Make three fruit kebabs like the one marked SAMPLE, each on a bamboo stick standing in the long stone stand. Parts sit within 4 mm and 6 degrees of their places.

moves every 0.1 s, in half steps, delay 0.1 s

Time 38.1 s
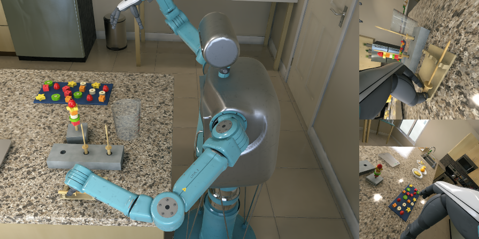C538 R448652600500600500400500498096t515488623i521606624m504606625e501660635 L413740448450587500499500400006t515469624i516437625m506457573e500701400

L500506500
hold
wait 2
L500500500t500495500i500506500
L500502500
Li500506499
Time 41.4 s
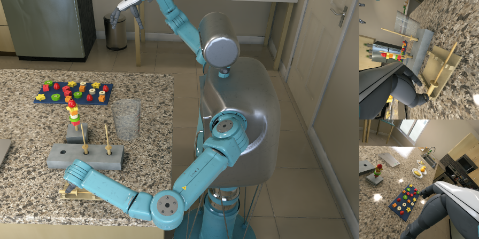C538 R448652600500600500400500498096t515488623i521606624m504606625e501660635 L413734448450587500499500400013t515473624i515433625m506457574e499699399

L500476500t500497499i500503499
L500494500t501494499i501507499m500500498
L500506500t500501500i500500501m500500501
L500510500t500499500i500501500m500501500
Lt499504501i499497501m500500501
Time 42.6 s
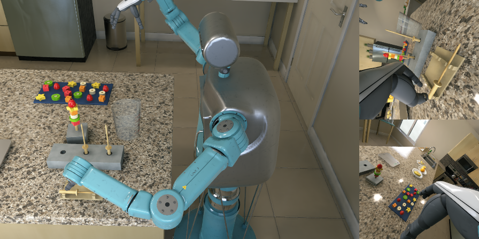C538 R448652600500600500400500498096t515488623i521606624m504606625e501660635 L413731448450587500499500400010t515471624i515436625m506456574e499698399

L505538502
L503534501
L500528500
L500524500
L500514500
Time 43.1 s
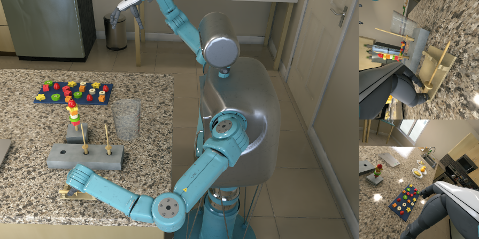C538 R448652600500600500400500498096t515488623i521606624m504606625e501660635 L414740449450586501498500400010t515471624i515435625m506456574e500701399

hold
hold
L500500500t500497500i500503500
L500502500t500495500i500505500
hold
Lt500496500i500505500
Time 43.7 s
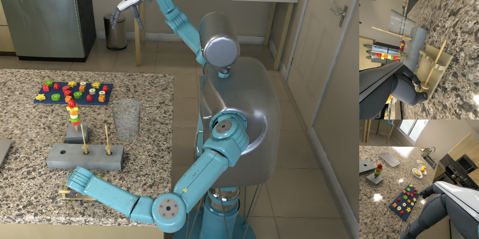C538 R448652600500600500400500498096t515488623i521606624m504606625e501660635 L414742449450586501498500400006t515468624i516439626m506456574e501702399

Lt500501500i501505500
Li501505500
hold
Lt500494498i500504498
Lt501488497i501508497m500500497
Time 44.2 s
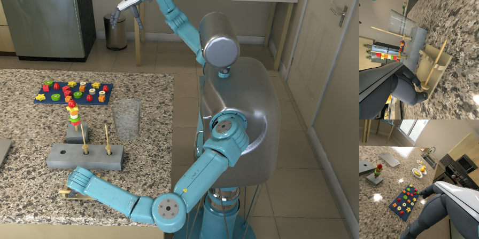C538 R448652600500600500400500498096t515488623i521606624m504606625e501660635 L414742449450586501498500400004t515469624i516444626m506456574e501702399

Lt502485496i502511495
Lm500500497
L500488500t501488497m500500497
L498464501m500500497
L496450506500494494500i502512496m500500497
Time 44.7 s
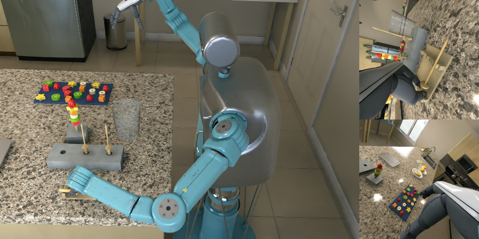C538 R448652600500600500400500498096t515488623i521606624m504606625e501660635 L414740449450586501498500400000t515465624i517445625m506456570e500702399

L491452516501486485500m500500497
L486462525501478476500
L482470526502474473500m500500497e459470527
L482474526502474473500
L485478527505474474500t502488496m500500497
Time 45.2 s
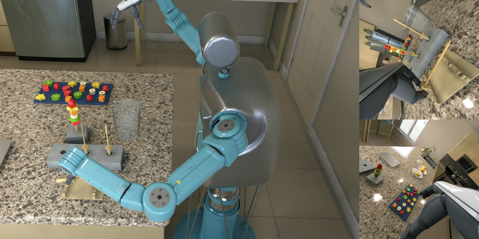C538 R448653600500600500400500498096t515488623i521606624m504606625e501660635 L411730453466594495515500401000t515466624i517445625m506456566e493696403

L485482527507474474500
L484484525507474474500
L482484526510474475500m500499499
L482484526510474477500
L483486524510474477500
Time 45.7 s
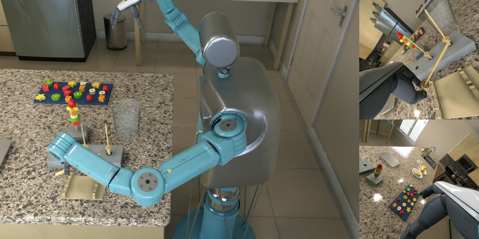C538 R448652600500600500400500498096t515488623i521606624m504606625e501660635 L408725460490599496538500407000t515465624i517445625m506456563e484691412

L483488524512474476500
L483488524515474477500
L483488524515474477500
L485488523515474479500
L485490523516474481500
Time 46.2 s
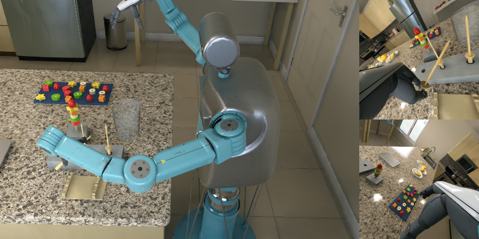C538 R448652600500600500400500498096t515488623i521606624m504606625e501660635 L405722467512599508558500419000t515465624i517445625m506455563e478688422

L485492523518474480500
L485492523518474480500
L485492523521474481500
L485492523521474483500
L486494520521474483500
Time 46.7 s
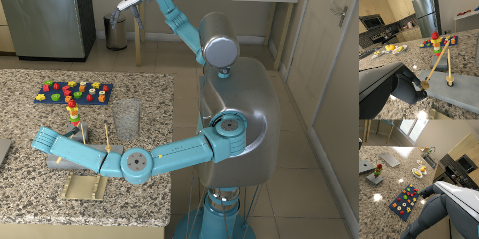C538 R448652600500600500400500498096t515488623i521606624m504606625e501660635 L402719474525592529576500435000t515465624i517445625m506455563e475687428

L486494520522474485500
L489494521523474487500
L489496521523474487500
L489496521525474488500
L489498521526474490500
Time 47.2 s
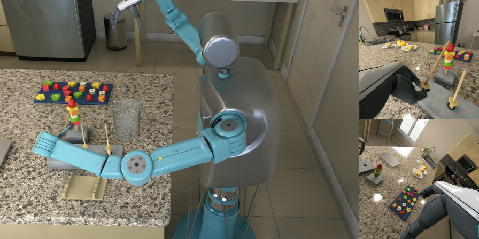C538 R448652600500600500400500498096t515488623i521606624m504606625e501660635 L399717481527580553589500454000t515465624i517445625m506455563e475690429

L489500521526474490500e511522485
L489500521527474492500
L490500523525474492500
L490504523526474494500
L492506523526476496500t503488496i501511495
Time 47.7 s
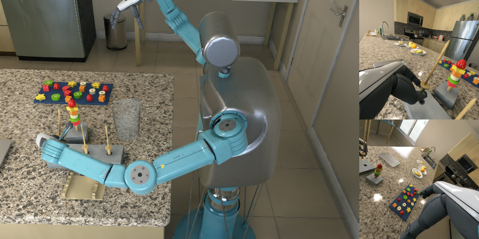C538 R448652600500600500400500498096t515488623i521606624m504606625e501660635 L395717488518563575597500477000t515465624i517445625m506455563e478696426

L492510518525478497500
L495510515518484497500
L497510510510490498500
hold
L500504500
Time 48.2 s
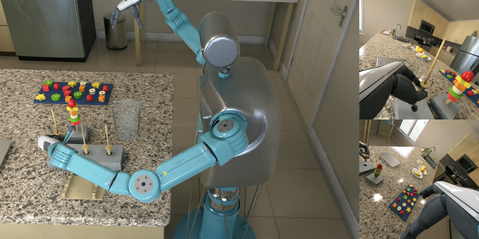C538 R448652600500600500400500498096t515488623i521606624m504606625e501660635 L394718492507550586600500491000t516465624i516445625m506455563e482704424

L500502500
hold
hold
hold
L501516502501500502500
L500532504
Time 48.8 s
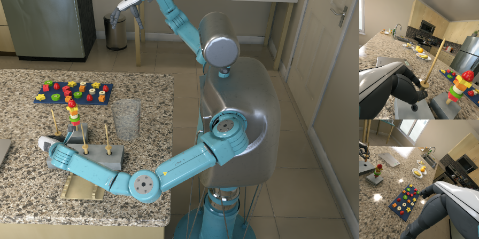C538 R448652600500600500400500498096t515488623i521606624m504606625e501660635 L394719492507550586600500491000t516465624i516445625m506455563e482704424

L500538504501500502500
L499534503
L500526500
L500518500
L500514500
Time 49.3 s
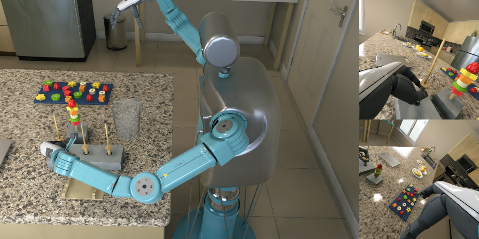C538 R448652600500600500400500498096t515488623i521606624m504606625e501660635 L393727493507550586600502491000t516465624i516445625m506455563e483708426

L500510500
L500506500t501488496i502511496
hold
hold
hold
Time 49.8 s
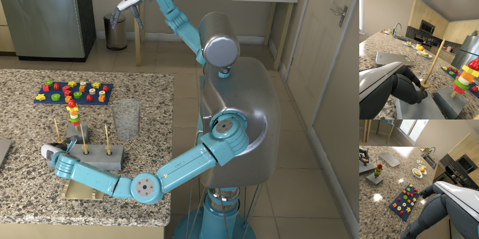C538 R448652600500600500400500498096t515488623i521606624m504606625e501660635 L393729493507550586600502491000t516465624i517444625m506455563e483709427

L500510500
L500520500
L500526500
L500524500
L500520500
